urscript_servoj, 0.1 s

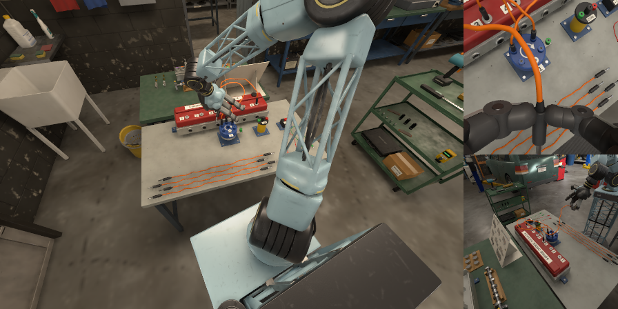R joints 49 30 62 120 112 -56 11, 661 -95 383, 24 -38 -89, -75 -66 7, 7, tips 0 -17 156, 30 108 170, 0 14 159, -30 95 175. Torso joints 632. Base. Camera 4 170 974, 53 -27 -81, -45 -89 0
servoj([0.8621, 0.5298, 1.0888, 2.0885, 1.9568, -0.9750, 0.1900])
rq_move(244)
set_thumb([0.000, -0.017, 0.156])
set_index([0.030, 0.108, 0.170])
set_middle([0.000, 0.014, 0.159])
set_ring([-0.030, 0.095, 0.175])
set_torso([0.632])
set_base([0.000, 0.000, 0.0000])

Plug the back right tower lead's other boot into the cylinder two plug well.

servoj([0.7032, 0.5465, 0.9563, 2.0761, 1.6542, -1.0177, 0.4285])
rq_move(255)
set_thumb([0.000, 0.000, 0.147])
set_index([0.030, 0.109, 0.170])
set_middle([0.000, -0.015, 0.139])
set_ring([-0.030, 0.095, 0.176])
